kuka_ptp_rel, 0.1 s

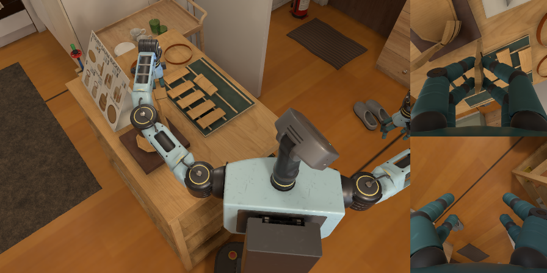R joints 96 62 -116 58 -76 76 83, 509 -526 100, -3 1 -100, -1 100 1, 68, tips 19 -42 131, 19 42 131, -19 42 131, -19 -42 131. L joints 100 53 -89 50 -93 93 17, 584 484 260, 12 3 -99, 94 33 12, 4, tips 19 10 130, 19 -10 131, -19 -10 131, -19 10 131. Torso joints 766. Base. Camera -400 128 1328, 56 10 -82, 10 -99 -5

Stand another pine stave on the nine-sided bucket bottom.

R: PTP_REL {A1 -0.07, A2 0.00, A3 -0.01, A4 -0.03, A5 0.01, A6 -0.07, A7 -0.04}
R: GRIP(68.5)
L: PTP_REL {A1 -0.23, A2 1.59, A3 -0.09, A4 -0.81, A5 -0.14, A6 0.62, A7 0.42}
L: GRIP(0.0)
